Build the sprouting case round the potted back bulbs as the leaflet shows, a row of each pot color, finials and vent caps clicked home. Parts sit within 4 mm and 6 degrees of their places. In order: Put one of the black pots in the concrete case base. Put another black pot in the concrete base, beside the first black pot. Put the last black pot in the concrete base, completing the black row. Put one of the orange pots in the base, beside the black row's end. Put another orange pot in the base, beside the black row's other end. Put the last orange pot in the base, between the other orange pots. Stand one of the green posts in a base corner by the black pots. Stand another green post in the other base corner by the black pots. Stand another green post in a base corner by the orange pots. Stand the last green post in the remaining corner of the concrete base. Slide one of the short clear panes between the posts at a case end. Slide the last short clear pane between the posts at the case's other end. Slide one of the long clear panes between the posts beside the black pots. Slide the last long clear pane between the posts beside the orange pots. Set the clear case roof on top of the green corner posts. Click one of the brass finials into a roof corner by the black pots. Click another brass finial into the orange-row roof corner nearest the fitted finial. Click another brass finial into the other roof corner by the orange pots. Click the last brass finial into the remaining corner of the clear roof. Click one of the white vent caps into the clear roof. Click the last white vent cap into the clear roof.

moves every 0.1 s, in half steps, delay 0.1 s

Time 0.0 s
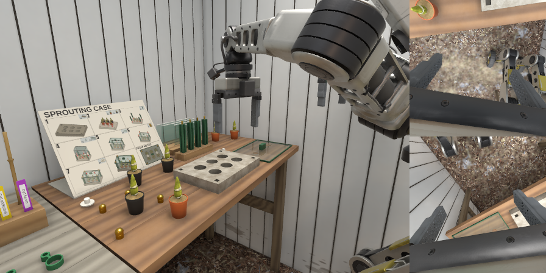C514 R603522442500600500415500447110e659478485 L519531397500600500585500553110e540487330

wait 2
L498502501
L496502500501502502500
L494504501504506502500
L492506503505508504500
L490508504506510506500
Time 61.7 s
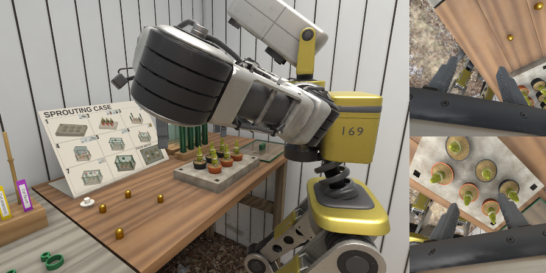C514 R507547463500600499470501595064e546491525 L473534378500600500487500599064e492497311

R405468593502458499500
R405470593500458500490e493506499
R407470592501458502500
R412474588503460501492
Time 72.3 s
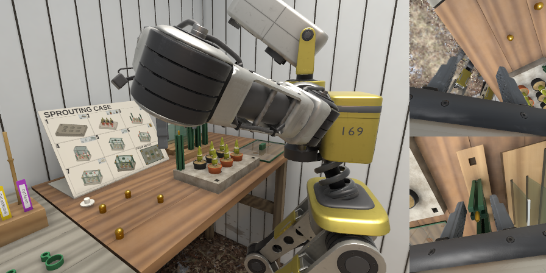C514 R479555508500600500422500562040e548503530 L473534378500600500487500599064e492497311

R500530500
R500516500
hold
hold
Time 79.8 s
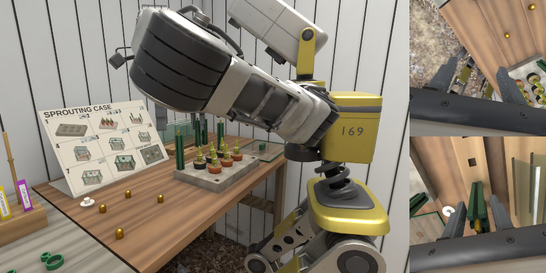C514 R487559519500600500421500561038e558507535 L473524378500600500487500599064e492494313

hold
hold
R500498500500500500473
hold
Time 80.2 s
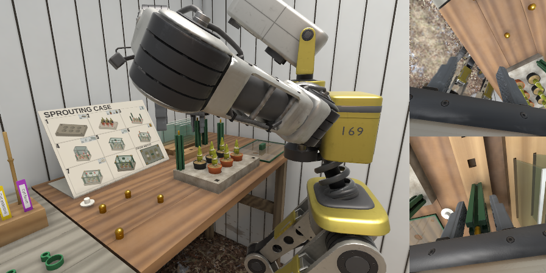C514 R487561519500600500421500562038e558507535 L473524378500600500487500599064e492494313

hold
hold
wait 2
R500486500
R500470500
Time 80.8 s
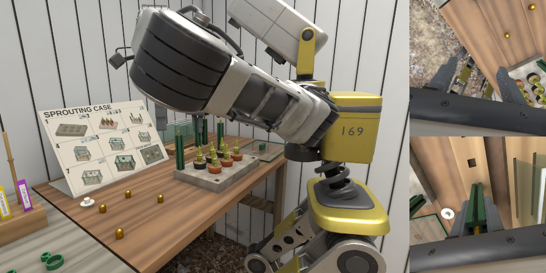C514 R487561519500600500421500562022e558507535 L473524378500600500487500599064e492494313

R501454497
R502444490
R507432465e494466492
R512422436
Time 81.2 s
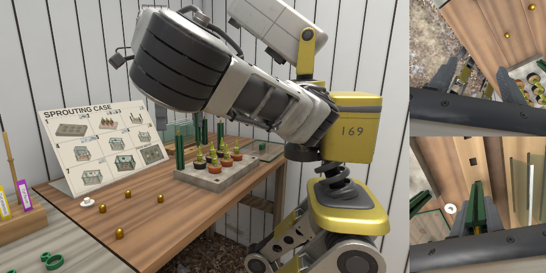C514 R488550517500600500421500562022e558502534 L473524378500600500487500599064e492494313

R517422412
R517430399
R520444389
R521454382
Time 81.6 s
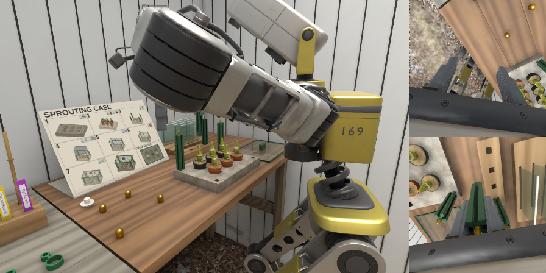C514 R491536501499600500421499562022e555496531 L473524378500600500487500599064e492494313

R524464379e461460465
R523472377e458456459
R522478375e453458453
R522482375e449460443
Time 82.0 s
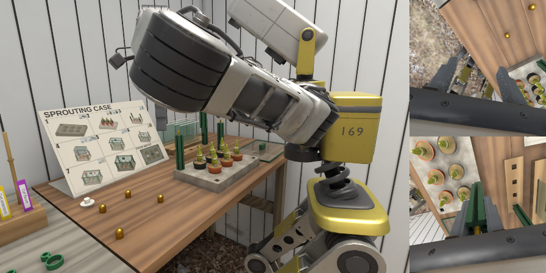C514 R496527472500600501421499562022e544486521 L473524378500600500487500599064e492494313

R522488375e449462437
R522494373e448464429
R522510375e447472423
R521528378497498499500e448480420
